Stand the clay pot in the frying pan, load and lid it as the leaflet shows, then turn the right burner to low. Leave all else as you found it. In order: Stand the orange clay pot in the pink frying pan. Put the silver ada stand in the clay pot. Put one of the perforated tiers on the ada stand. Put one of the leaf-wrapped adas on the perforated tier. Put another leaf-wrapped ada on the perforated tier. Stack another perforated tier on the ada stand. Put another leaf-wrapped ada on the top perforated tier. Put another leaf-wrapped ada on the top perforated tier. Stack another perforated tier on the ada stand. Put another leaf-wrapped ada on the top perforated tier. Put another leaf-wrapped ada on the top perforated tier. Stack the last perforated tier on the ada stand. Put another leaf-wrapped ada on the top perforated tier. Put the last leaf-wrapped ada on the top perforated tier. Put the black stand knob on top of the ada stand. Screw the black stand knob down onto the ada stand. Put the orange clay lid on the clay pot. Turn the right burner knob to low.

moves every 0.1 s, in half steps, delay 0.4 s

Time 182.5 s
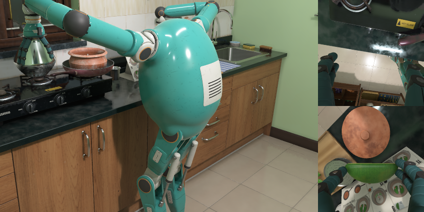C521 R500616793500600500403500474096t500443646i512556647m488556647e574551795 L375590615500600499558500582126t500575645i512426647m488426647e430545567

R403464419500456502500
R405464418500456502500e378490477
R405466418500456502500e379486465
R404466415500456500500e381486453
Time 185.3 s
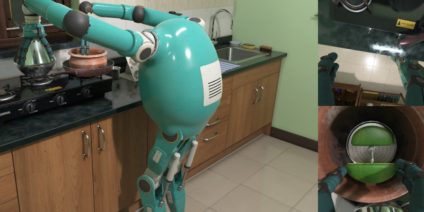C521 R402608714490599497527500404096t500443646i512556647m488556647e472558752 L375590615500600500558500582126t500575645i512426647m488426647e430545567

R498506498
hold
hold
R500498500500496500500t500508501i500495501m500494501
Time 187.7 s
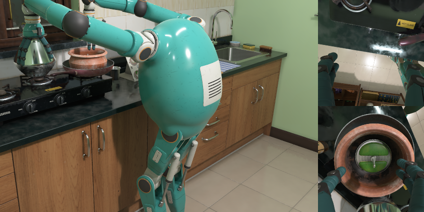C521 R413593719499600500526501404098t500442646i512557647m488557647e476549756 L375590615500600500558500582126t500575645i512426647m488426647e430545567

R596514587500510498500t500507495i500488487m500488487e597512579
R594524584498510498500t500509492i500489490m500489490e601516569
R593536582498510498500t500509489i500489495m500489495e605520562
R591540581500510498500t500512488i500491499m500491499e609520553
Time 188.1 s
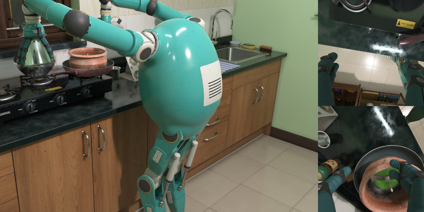C521 R432594737499600500519501402074t500451645i512542644m488542644e493550778 L375590615500600500558500582126t500575645i512426647m488426647e430545567

R589542581500510498500t500510491i500495500m500495500e614518541 Le498504500
R589542581500510500500t500508495i500496500m500496500e618514530
R589542581500510500500t500505499e621508518
R591544581500510498500t500505500
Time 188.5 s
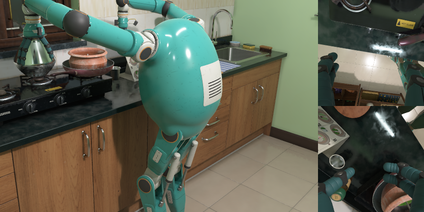C521 R453599755500600500512500401050t500461638i512528631m488528631e515553794 L375590615500600500558500582126t500575645i512426647m488426647e430545567

R589540581500510498500t500505500
R591542581500510498500t500505499i500499499m500499499
R591542581500510500500t500506499i500497499m500497499
R589542579500510500500t500500499i500499500m500499500
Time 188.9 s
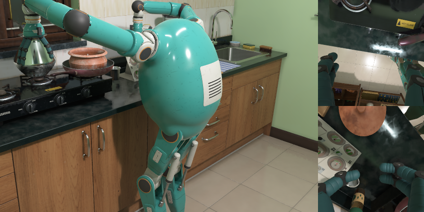C521 R472609772500600500504500400033t500472629i512522631m488522631e541557801 L375590615500600500558500582126t500575645i512426647m488426647e430545567

R589542581500510500500t500500501i500501501m500501501
R591542581500510500500
R591542581500510500500i500501500m500501500
R589542581500510500500
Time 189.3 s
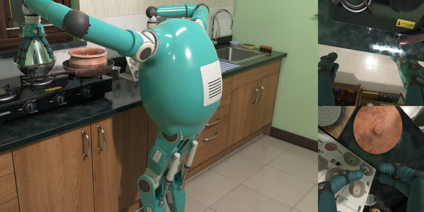C521 R492618790500600500497500400026t500478629i512521630m488521630e566556799 L375590615500600500558500582126t500575645i512426647m488426647e430545567

R589542579500510500500
R586540576502508498500
R579538571502508498500
R560534554500506500500
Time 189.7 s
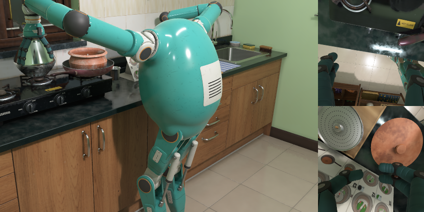C521 R512627808500600500489500401027t500478630i512521631m488521631e582552792 L375590615500600500558500582126t500575645i512426647m488426647e430545567

R539526535500504500500
R519514516
hold
R500500500
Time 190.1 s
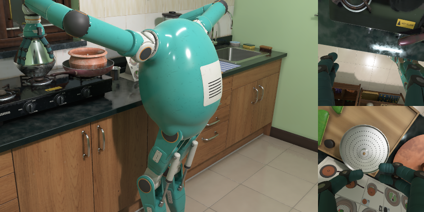C521 R530636824500600500483500402026t500478630i512521631m488521630e588549787 L375590615500600500558500582126t500575645i512426647m488426647e430545567

hold
R498504498
R496520491496500501500
R493536484489500504500
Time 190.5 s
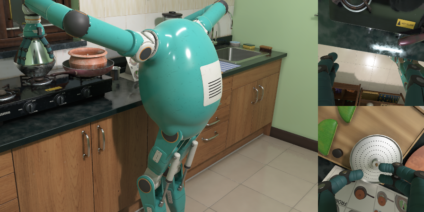C521 R536639829500600500481500402026t500478630i512521631m488521630e588549787 L375590615500600500558500582126t500575645i512426647m488426647e430545567

R493540484489500504500
R497538487493502503500
R499534494
R498530498498500500500
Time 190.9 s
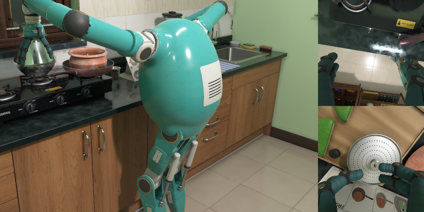C521 R535642828500600498481498402026t500478630i512521631m488521630e588550788 L375590615500600500558500582126t500575645i512426647m488426647e430545567

R498518500
hold
hold
hold
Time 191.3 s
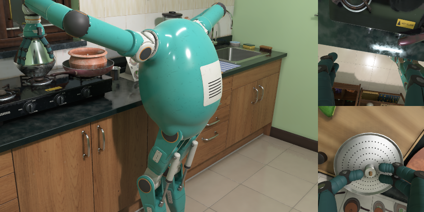C521 R534650825498600493480493402026t500478630i512521631m488521630e586553790 L375590615500600500558500582126t500575645i512426647m488426647e430545567

hold
Rt500505500i500495500m500495500
hold
Rt500505500i500495500
Rt500498499i500495500m500495500
Rt500498499i500495500m500495500
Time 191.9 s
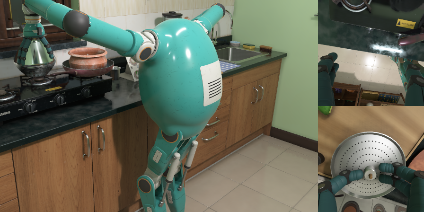C521 R534652825499600493481492402026t500478630i512521631m488521630e585554791 L375590615500600500558500582126t500575645i512426647m488426647e430545567

Ri500495500m500495500
Ri500495500m500495500
Ri500500499m500495500
Rt500502500i500499500m500500499
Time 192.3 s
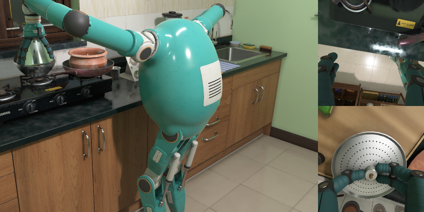C521 R534652826498600493481492402018t500481630i512515631m488515630e585554791 L375590615500600500558500582126t500575645i512426647m488426647e430545567

Rt500509496i500495497m500496497
Rt500514494i500491496m500492495
Ri500490495m500491495
Rt500513494i500489495m500489495
R500496500t500513493i500488494m500489494
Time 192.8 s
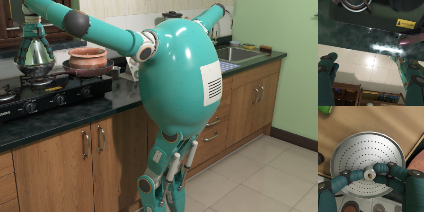C521 R534652825499600493481492402015t500479629i512512631m488511631e585554791 L375590615500600500558500582126t500575645i512426647m488426647e430545567

R500490500m500488494
R500470500t500514492i500488493m500488493
R500444500
R488426491502498500500i500487493
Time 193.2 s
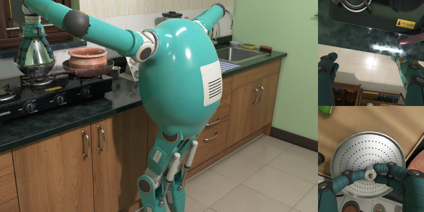C521 R534651825499600493481492402013t500482629i512512631m488512631e585554791 L375590615500600500558500582126t500575645i512426647m488426647e430545567

R465424472502496500500t500516491i500486492m500486492
R439432450502494498500t500517490i500485491m500485491
R419446431502492498500
R409456423504490499500
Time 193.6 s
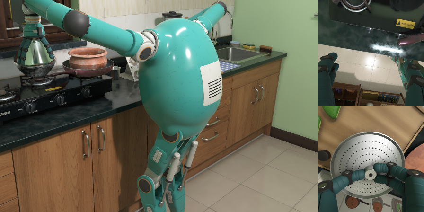C521 R534643825498600493481493402013t500482629i512512631m488512631e587552789 L375590615500600500558500582126t500575645i512426647m488426647e430545567

R405458420504490499500
R405458418504490501500e444520533
R404458417504490501500e431518536
R403456419504490499500e418516537
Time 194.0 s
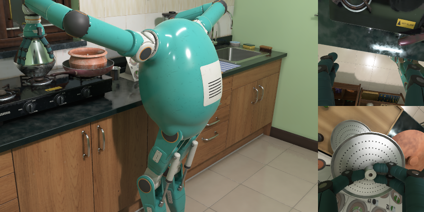C521 R520629813499600495486495401013t500482630i512512631m488512631e587549788 L375590615500600500558500582126t500575645i512426647m488426647e430545567

R405458418502490498500e402522536
R405460418500490500500e392518527 Le500500500
R407460418500490500500
R405456418500488502500
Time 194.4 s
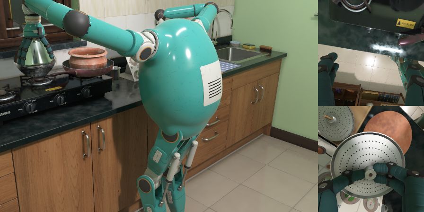C521 R499620796500600499493499400013t500482630i512512631m488512631e576553795 L375590615500600500558500582126t500575645i512426647m488426647e430545567

R406460416498488500500
R408458416500490500500
R408458416500490500500e377484473
R408458416500490502500e382478460
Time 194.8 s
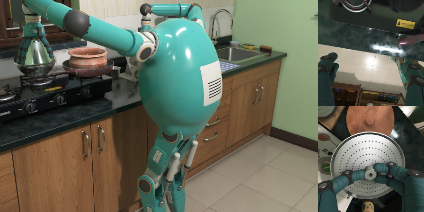C521 R479611778500600501501501400013t500482630i512512631m488512631e553557801 L375590615500600500558500582126t500575645i512426647m488426647e430545567

R408460416500490502500e384478450
R406464416500490500500e389480439 Le500500500
R406474414498490500500e392488431
R402478413496490501500e402490423
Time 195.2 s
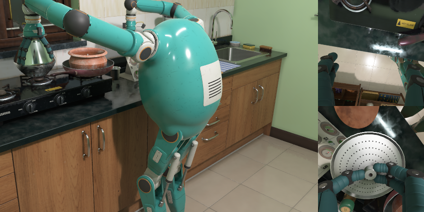C521 R458602760500600500509500400013t500482630i512512631m488512631e525556798 L375590615500600499558500582126t500575645i512426647m488426647e430545567

R402492413494490501500e408496416
R402498413494488501500e414498407
R402500413494488501500e420502398
R411504421494490501500e432504399 Le498504500
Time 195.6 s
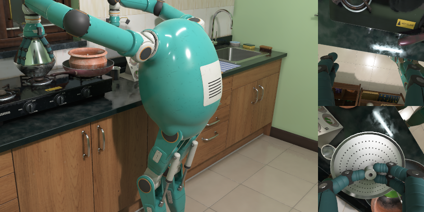C521 R438595741501600499516499401013t500482630i512512631m488512631e500552785 L375590615500600499558500582126t500575645i512426647m488426647e430545567

R426510435496492501500e449506407
R450520458498494502500
R476534480
R491534496
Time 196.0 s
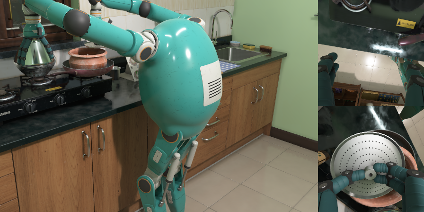C521 R417594722502600494524494403013t500482630i512512631m488512631e481551764 L375590615500600499558500582126t500575645i512426647m488426647e430545567

hold
R500502502
hold
hold
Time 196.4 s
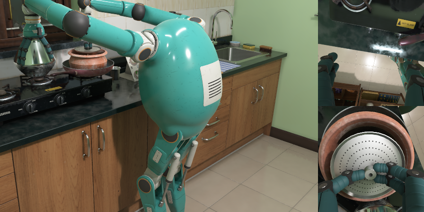C521 R408600714503600493528492404013t500482630i512512631m488511631e472554750 L375590615500600500558500582126t500575645i512426647m488426647e430546567

R500502500498500500500
R500506500496500499500
R500510498494500499500
R500512498494500499500
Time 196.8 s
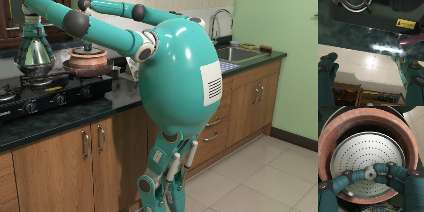C521 R408601714502600493528493404013t500482630i512512631m488511631e472555750 L375590615500600500558500582126t500575645i512426647m488426647e430545567

R500512500
R500510500
R500508500
R500510500
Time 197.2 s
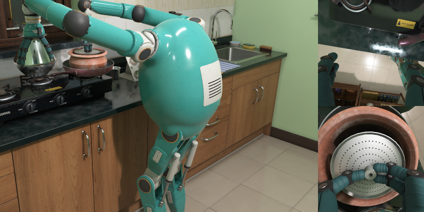C521 R408603714503599490528489405013t500482630i512512631m488511631e472556751 L375590615500600500558500582126t500575645i512426647m488426647e430546567

R500512500
R500512500
R500510500
R500510500
